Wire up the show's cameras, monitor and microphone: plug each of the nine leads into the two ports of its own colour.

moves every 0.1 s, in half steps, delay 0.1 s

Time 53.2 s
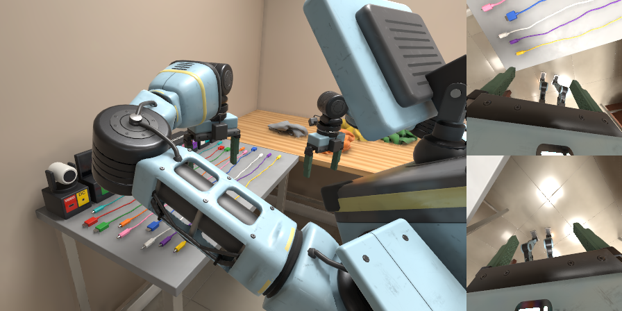C523 R574595453500600500586500551110e650551455 L490576413500600500586500550110e468535340

hold
R500496500 L500496500
R500488500e496508502 L500488500e495510506
R500476500e496508502 L501474498e492512509
R500466500e494496500 L500466500e495502509
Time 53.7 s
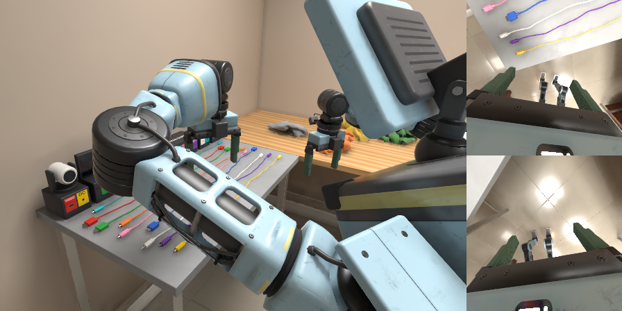C523 R574592453500600501586500551110e650552455 L490573412500600500586500550110e467536341

R500456500e494484498 L500458500e499490507
R498446499502500501500e493476496 L500446500502500501500e502482510
R498442499e493472496 L500440500e503476508
R500446500e494468495 L501446498e505472507
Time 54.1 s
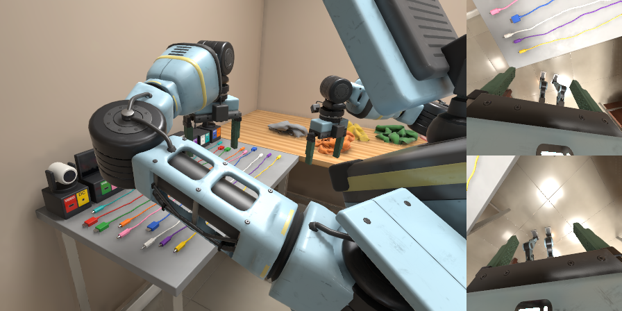C523 R574581453500600501586500551110e648547454 L490562412499600501586500550110e468532343

R500452500e497466495 L500454500e505468504
R500452500e495464493 L500452500e506466502
R500452500e497462492 L500452500e506466502
R500454500e498462493 L501452498e504464501
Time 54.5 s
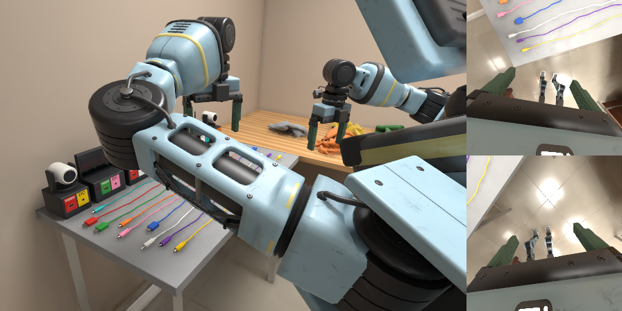C523 R574570453500600501586500551110e647539453 L490551412499600501586500550110e469525344

R500454500e498464490 L501454498e507466501
R500454500502500501500e498462490 L500454500e508464499
R501454498e499460489 L500456500502500501500e510462498
R501456498e498460487 L500456500e510462498
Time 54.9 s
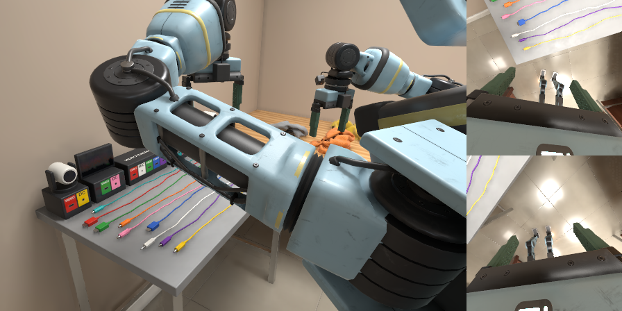C523 R575560453499600502586500551110e647531451 L490541412499600501586500550110e471517344

R500456500e499460486 L500456500e513464498
R500460500e497462485 L501460498e514464499
R498462499e497462482 L500462500e515466497
R500462500501500498500e497464479 L500462500e520468499
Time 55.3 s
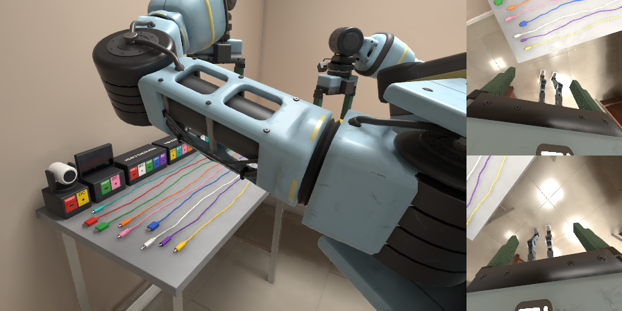C523 R574550453499600502586500551110e647523448 L490532412499600502586500551110e474509344

R500466500e497466476 L500466500e523470498
R500478500e497472473 L499478502498500499500e527474497
R499494502498500499500e495488478 L499494504497500497500e523486498
R499504504496500499500e494506489 L499506504e511498502
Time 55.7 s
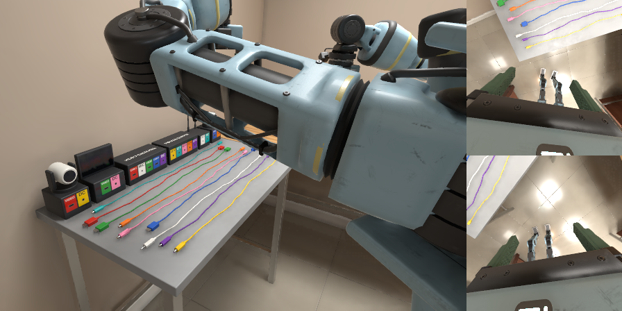C523 R574545453500600502586499551110e646517442 L490526412499600501586500550110e479503343

R499512502e494516498 L497512503
L499500502500500500500
hold
hold
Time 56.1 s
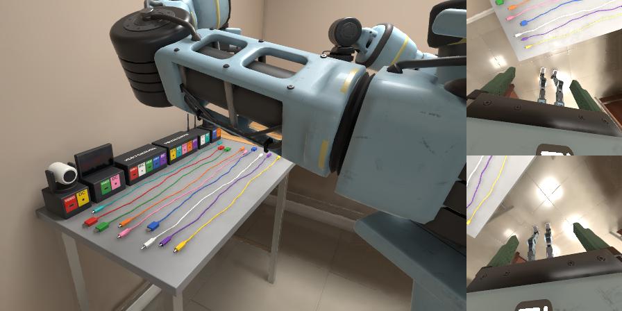C523 R574547453500600500586500551110e645519442 L490528413500600500586500551110e479504344

hold
B503498502
B510495505
B518492510
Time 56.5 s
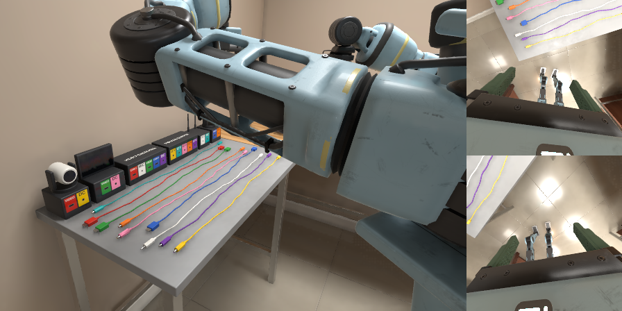C523 R573546454500600500586500552110e644519444 L489528413500600500586500551110e479504345

R500500506 B526488514
B534484518
B541482521
B546479525
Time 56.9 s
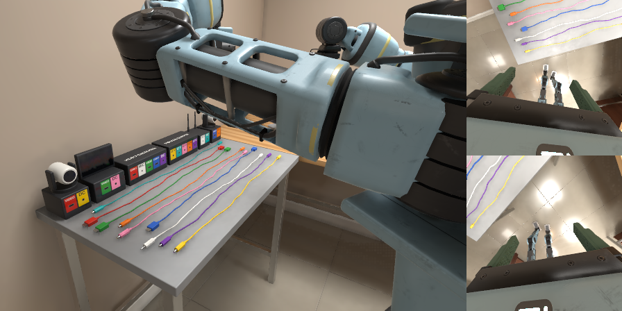C523 R565546468500600500583500556110e636519461 L483528423500600500583500555110e477504353

B551477528
B556475530
B560473531
B563472533
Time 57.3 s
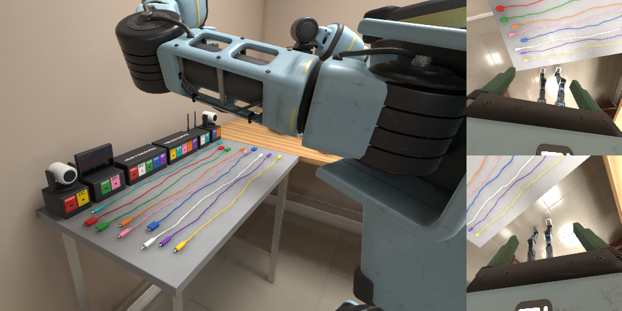C523 R549546490500600500578500563110e621519489 L472527437500600500578500563110e471504368

L498500501 B564472534
B565472535
B565472535
B564472534
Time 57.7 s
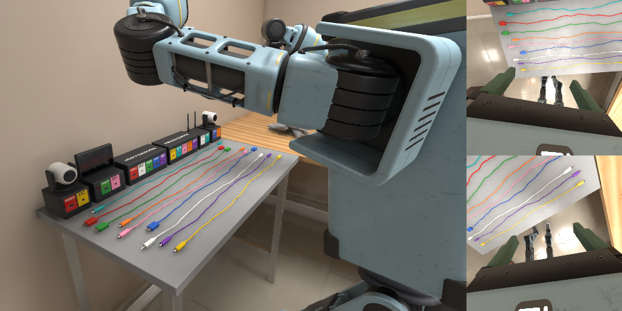C523 R528546514500600500571500571110e599519520 L456528453500600500571500570110e463504384

B561472533
B558474531
B554476529
B549478526
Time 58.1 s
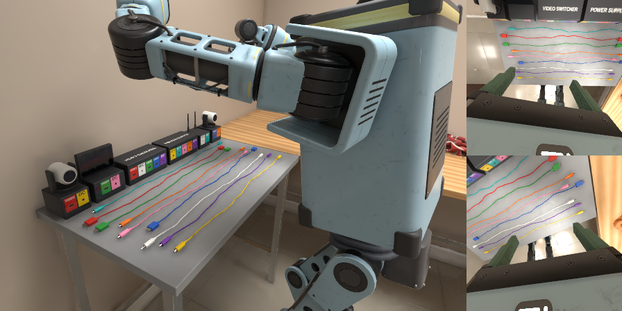C523 R507546534500600500564500577110e577519547 L441528467500600500564500577110e454504398

B544480524
B537483520
B530486516
B523489512
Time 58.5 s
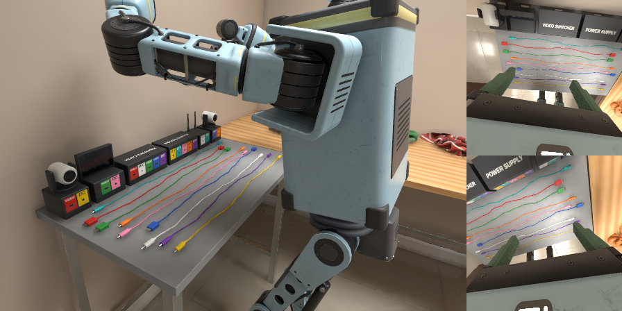C523 R492547546500600500559500581110e561519563 L430528475500600500559500581110e448504407

B515493508
B507497504
hold
hold
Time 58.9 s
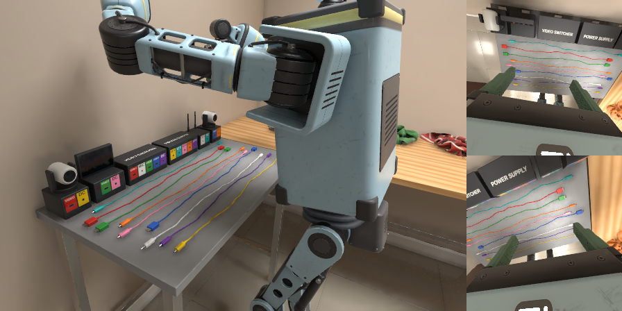C523 R488546548500600500557500582110e557519567 L427528477500600500558500581110e446504409

hold
hold
hold
hold
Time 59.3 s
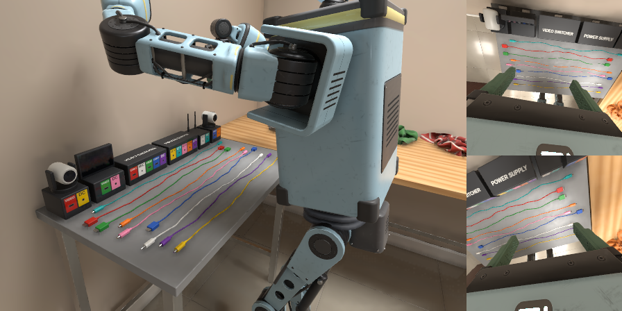C523 R488546548500600500557500582110e557519566 L428528476500600500558500581110e446504409

hold
R502508504501506502460 L499510494501494502460
R502518508504512503460e512498507 L497522488500486504460e495504476
R504532514506520504460e521494512 L493540481501478506460e494500459
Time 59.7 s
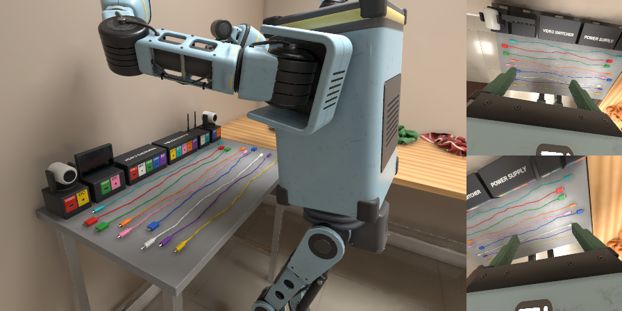C523 R488548549499600501561500579090e558519567 L427530475498600500554501584092e446505407

R507538519507526506460e526492514 L491550476502470510460e493496448
R508544523507530506460e527496516 L491558471503466512460e496496444
R507546525510530507462e524506513 L490562469502464510461e497502451
R507546523510530507500 L490562469502464510500
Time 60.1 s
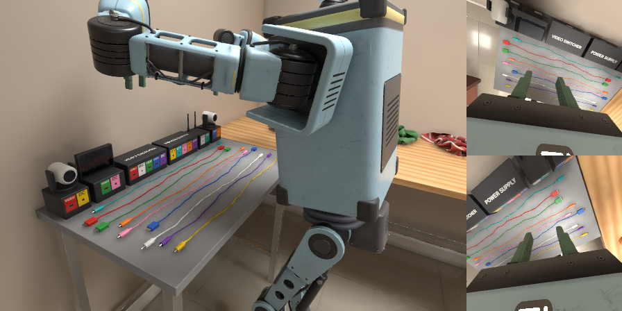C523 R490557553496600508576498565032e564518570 L426542469491600500533503595034e445505396

R507546523508532507500 L488560470501464511500
R508546521508532507500 L488560470501464511500
R508546523510530507500 L490560469503464512500
R508546523509530505500 L492562468503466512500
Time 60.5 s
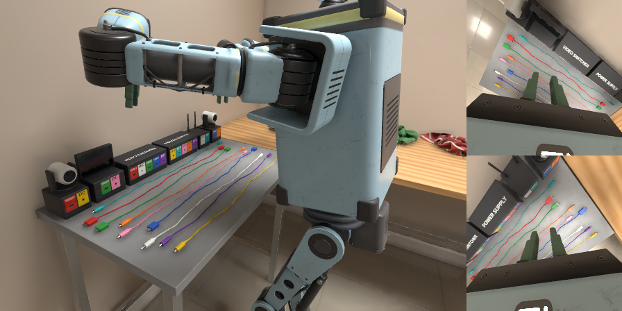C523 R491567558494599516589498545023e567523571 L423555463483598498506503600024e444510388

R508544523508530507500 L489560468501466511500
R508544523508530507500 L490560469501464511500
R508546523510530507500 L490560469502464510500
R508546523510530507500 L490562469502464510500e503520479
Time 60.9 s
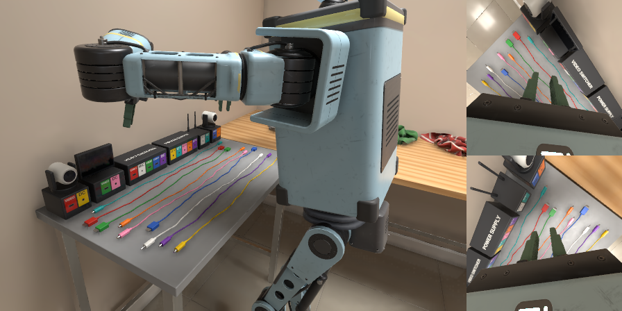C523 R493577563494597524597501524023e570528572 L421568456476597494479501598024e444517383

R508546523510530507500 L491560467501466513500
R508544523510532507500e504516498 L492560468501466513500
R508546523507532506500e502516499 L492562468502464510500
R508544523508530507500 L490560469502464510500
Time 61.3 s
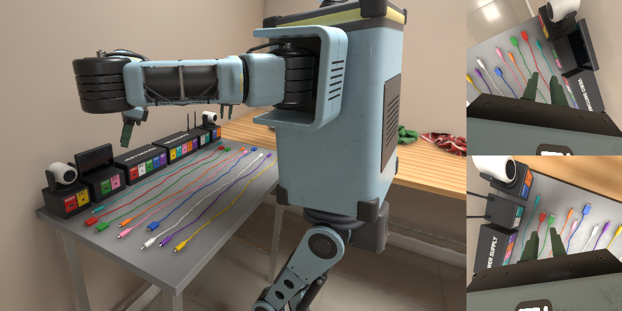C523 R495587568496595531600504500023e571532571 L420581449470595488455497589024e445522379

R508546523510530507500 L491560467501464511500
R508544523510530507500 L491560467501464513500
R509546520508530507500 L491560467503466512500
R510546522508530507500 L493560466502466510500
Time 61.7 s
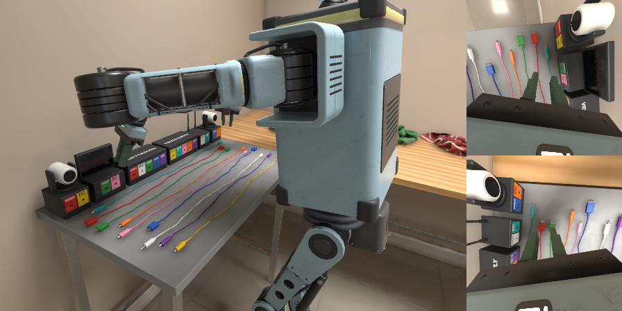C523 R497597573499592538597510478023e571538570 L418594442466592481434491574024e446528377

R512544525509532505500 L492558464501464511500
R513542533509530505500 L490552460501464513500
R517540541510528507500 L490544456502468510500
R517530536507522506500 L493532461502476508500
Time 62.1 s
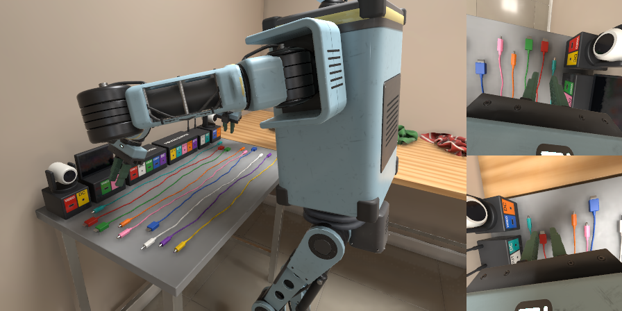C523 R500606580504590544589516458023e572543569 L416606433465590474418484555024e447534375

R512518525504516505500 L495520471501482506500
R504508514 L498510486
R502504504
hold
